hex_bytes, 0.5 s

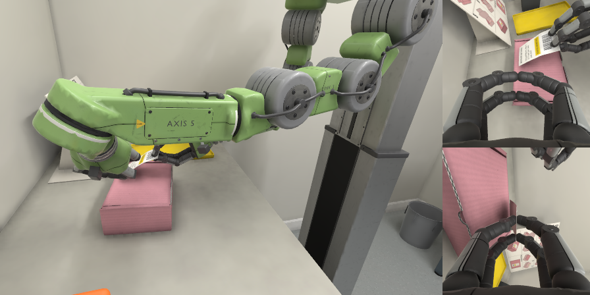R -152 271 583, -92 35 -16, -35 -94 -7, 0, tips 18 -4 146, 18 7 146, -18 5 146, -18 -6 146. L -223 253 458, -24 66 71, 97 17 17, 0, tips 19 8 130, 18 -5 130, -18 -6 130, -18 7 130. Base. Camera 410, 3 39 92, 100 -7 0

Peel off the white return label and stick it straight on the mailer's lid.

86A6B788296D8097F4FEE800800800800800800800800800800800800804800802800800800FFF800800800800800800800800800800800800800800800
